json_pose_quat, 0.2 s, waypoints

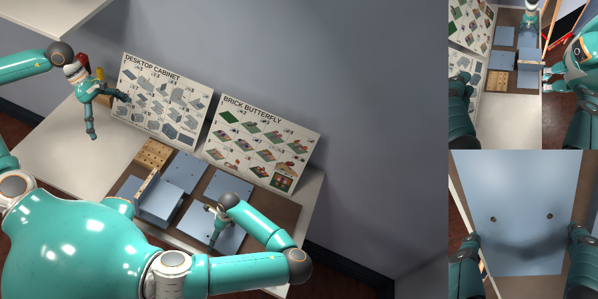R 353 -273 30, 0 0 -100, 100 -6 0, 126, tips 0 -78 144, 12 75 146, -12 75 145. L 378 168 392, 0 -59 -81, -100 -2 1, 126, tips 0 89 136, 12 -88 138, -12 -88 138. Base. Camera -193 -352 1284, 58 14 -80, 41 -90 13
{"right": {"position": [0.353, -0.273, 0.030], "rotation": [0.001, 0.727, 0.687, -0.002], "gripper": 0.126, "thumb": [0.000, -0.078, 0.144], "index": [0.012, 0.075, 0.146], "middle": [-0.012, 0.075, 0.145]}, "left": {"position": [0.378, 0.168, 0.392], "rotation": [0.221, 0.679, -0.665, 0.219], "gripper": 0.126, "thumb": [0.000, 0.089, 0.136], "index": [0.012, -0.088, 0.138], "middle": [-0.012, -0.088, 0.138]}, "base": [0.000, 0.000, 0.000]}

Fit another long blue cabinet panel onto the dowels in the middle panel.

{"right": {"position": [0.360, -0.265, 0.072], "rotation": [-0.024, 0.726, 0.687, 0.021], "gripper": 0.120, "thumb": [0.000, -0.032, 0.152], "index": [0.012, 0.040, 0.153], "middle": [-0.012, 0.039, 0.153]}, "left": {"position": [0.386, 0.136, 0.393], "rotation": [0.291, 0.671, -0.630, 0.261], "thumb": [0.000, 0.089, 0.137]}}
